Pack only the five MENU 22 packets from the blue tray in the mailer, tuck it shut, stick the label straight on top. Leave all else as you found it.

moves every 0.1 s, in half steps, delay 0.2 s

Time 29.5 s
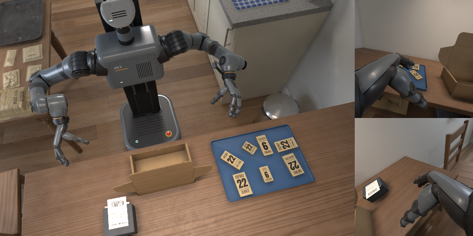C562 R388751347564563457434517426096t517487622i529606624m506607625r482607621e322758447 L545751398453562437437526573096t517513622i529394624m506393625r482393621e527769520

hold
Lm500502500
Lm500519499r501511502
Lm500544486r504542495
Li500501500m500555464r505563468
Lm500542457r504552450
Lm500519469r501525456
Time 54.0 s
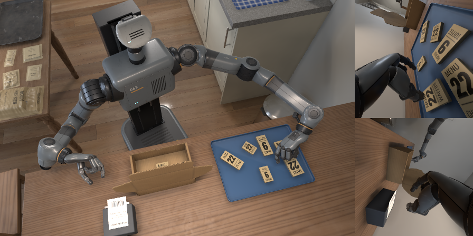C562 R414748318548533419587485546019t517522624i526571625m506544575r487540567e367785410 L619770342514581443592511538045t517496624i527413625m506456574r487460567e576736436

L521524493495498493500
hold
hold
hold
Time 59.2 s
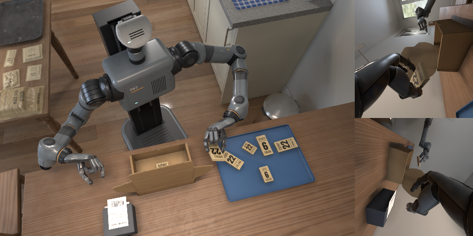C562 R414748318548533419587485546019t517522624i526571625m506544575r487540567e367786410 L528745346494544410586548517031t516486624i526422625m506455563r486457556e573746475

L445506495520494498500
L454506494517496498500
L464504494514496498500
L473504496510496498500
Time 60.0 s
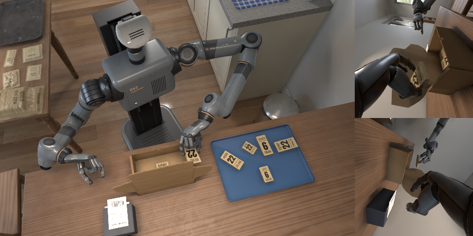C562 R414748318548533419587485546019t517522624i526571625m506544575r487540567e367786410 L508748345501565424584540535031t516486624i526422625m506455563r486457556e578710459

L469508493512496497500e477412448
L465510490514496496500e472412442
L463514488515494494500e468424438
L462518487518494494500e459426433
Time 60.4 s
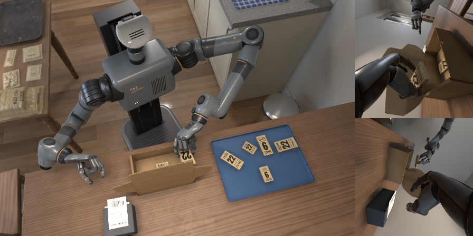C562 R414748318548533419587485546019t517522624i526571625m506544575r487540567e367785410 L501750344504570429584536541031t516486624i526422625m506455563r486457556e574694448

L449526480521494493500e436416413
L436536471525492492500e413414394
L432546466527492488500e400428391
L436554464526494490500e398452400
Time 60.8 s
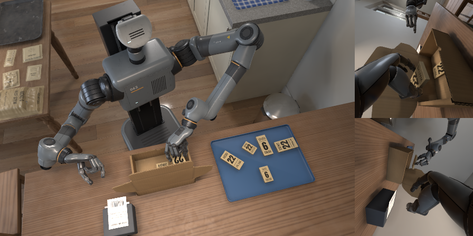C562 R414748318548533419587485546019t517522624i526571625m506544575r487540567e367785410 L492755340510580441583526549031t516486624i526422625m506455563r486457556e560676429

L450562470522498492500
L462564477516500493500
L479558488508502496500
L493544497
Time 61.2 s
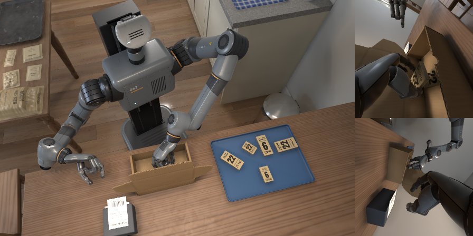C562 R414748318548533419587485546019t517522624i526571625m506544575r487540567e367786410 L480769334519588457582509556031t516486624i526422625m506455563r486457556e541671410

L502524501
L502506501500500500500
hold
hold
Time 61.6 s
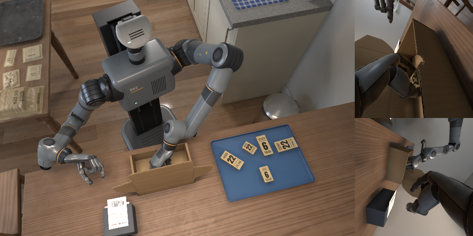C562 R414748318548533419587485546019t517522624i526571625m506544575r487540567e367786410 L479777333520589459583507555031t516486624i526422625m506455563r486457556e542675406

Lt502492499i499508499
L502498501t501498500i500502500
L500496500t500501500i500499500
L500492500t500501500i500499500
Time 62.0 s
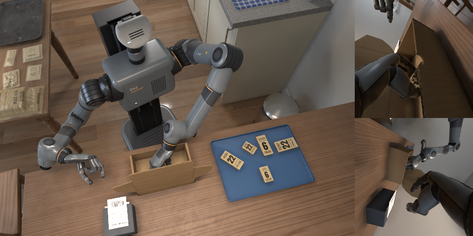C562 R414748318548533419587485546019t517522624i526571625m506544575r487540567e367786410 L478776333520589459583507556031t516486624i526421625m506455563r486457556e541675406

L499474502t500502500i500498500
L505454504500498503500t500502500i500498500
L521436512498496509500t500505500i500495500m500501502r500501502
L541428520497494516500t500503500i500497500m500501506r500502505
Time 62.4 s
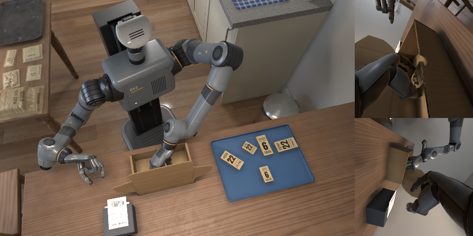C562 R414748318548533419587485546019t517522624i526571625m506544575r487540567e367786410 L478772333520589459583507556035t516488624i527419625m506455563r486457556e541671409

L561430523497492520500t501505500i501496500m500502507r500503506
L574440526496492525500t501503500m500501507r500502507
L578452527497492526500m500500506r500501505
L582458525497492526500m500499504r500500504
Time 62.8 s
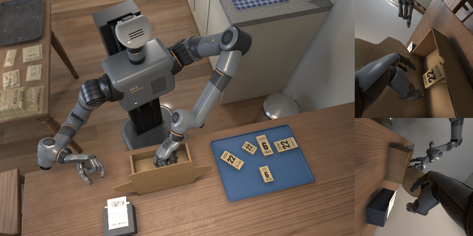C562 R414748318549533419587485546019t517522624i526571625m506544575r487540567e367786410 L488757337510590457578519559040t516493624i527415625m506457570r487459561e557673428

L585466525497490529500
L589474523497490529500
L593480521502490527500
L593484518502490527500
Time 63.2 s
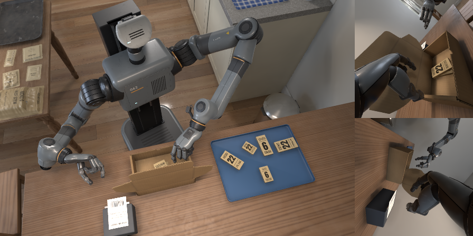C562 R414748318549533419587485546019t517522624i526571625m506544575r487540567e367786410 L505749342494589455568536564043t517494624i527414625m506456574r487460566e571688451

L591490517504488527500
L596496518506486525500
L594498517507486523500
L596502515510486523500
